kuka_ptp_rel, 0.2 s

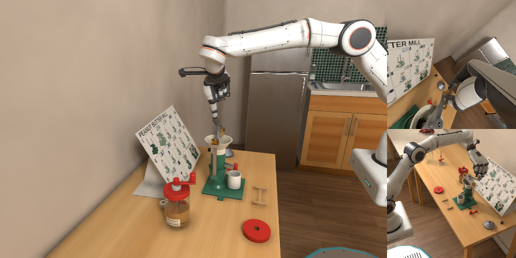R joints -15 41 59 -77 107 55, 740 17 298, -12 -13 -98, 29 -95 9, 6, tips 22 47 177, 23 84 178, 10 64 89, -14 61 80, -31 59 72. Torso joints 545. Base. Camera 545 945 568, 28 -90 -34, -96 -29 -1

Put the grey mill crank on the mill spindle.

PTP_REL {A1 0.31, A2 0.81, A3 -1.43, A4 -1.03, A5 3.48, A6 0.42}
GRIP(0.0)
